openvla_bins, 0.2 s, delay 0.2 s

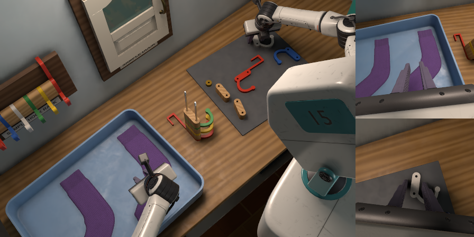R 313 -321 1634, 2 15 99, 98 -19 1, 42. L -111 181 1261, -30 1 95, 78 -58 25, 27. Base. Camera 1331, -8 -47 -88

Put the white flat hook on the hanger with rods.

128 128 128 128 128 128 1 128 128 128 128 128 128 54 128 128 128
